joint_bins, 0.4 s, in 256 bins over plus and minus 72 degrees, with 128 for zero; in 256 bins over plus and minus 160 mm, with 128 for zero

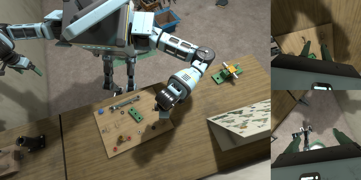R joints 139 77 -80 126 113 -111 54, 353 -355 247, 0 0 -100, 0 -100 0, 110. L joints 109 74 -73 113 90 -98 135, 445 399 113, 0 1 -100, 99 12 0, 36. Torso joints 383. Base. Camera 705 358 973, -40 -14 -91, -16 98 -8

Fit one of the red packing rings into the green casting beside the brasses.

128 128 128 128 128 128 128 255 132 94 122 104 123 127 128 83 128 128 128 128
